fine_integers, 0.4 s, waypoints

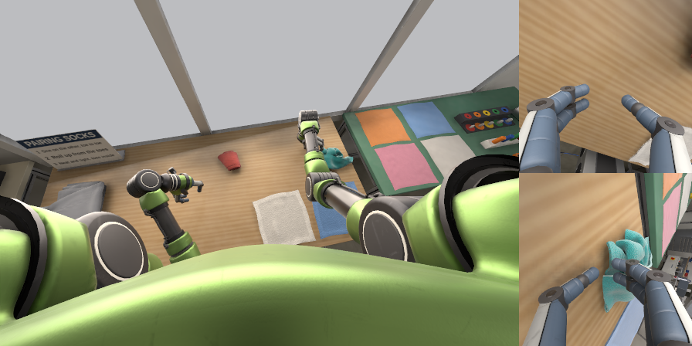R 574 -369 830, -24 -66 -71, -24 -67 70, 18, tips 0 -18 145, 12 17 146, -12 18 146. L 339 266 932, 0 0 -100, 46 -89 0, 45, tips 0 32 145, 12 -31 146, -12 -31 146. Base. Head -5 66. Camera 93 -5 1653, 40 -4 -91, -9 -100 0
57424,-36879,83030,23372,-4096,-1762,1785,0,-1764,14469,1151,1695,14614,-1152,1768,14630,33924,26554,93246,30499,7473,-46,4526,0,3166,14510,1151,-3078,14648,-1152,-3062,14646,0,0,0,-873,11503

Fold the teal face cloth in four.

58126,-40002,82807,23266,-4444,-1879,2066,0,-1937,14536,1151,1877,14680,-1152,1881,14690,33874,26529,93267,30495,7472,-48,4586,0,3143,14504,1151,-3060,14640,-1152,-3073,14636,-4,-12,-2,-863,11502
